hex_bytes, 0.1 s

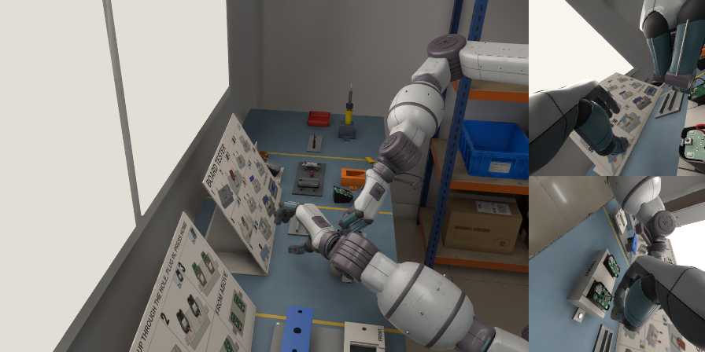R 204 790 1122, -59 78 21, -29 3 -96, 0, tips 24 48 134, 28 66 136, 9 56 79. L 63 771 1070, -51 70 49, 30 68 -67, 57, tips 21 -19 153, 30 -97 155, 5 -97 154. Base. Camera 1660, 0 49 87, 100 0 0

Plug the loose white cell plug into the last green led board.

80F7F88057FB8E7819FFF800800800800800800800800800800800800800800800850800800800800800800800800800800800800
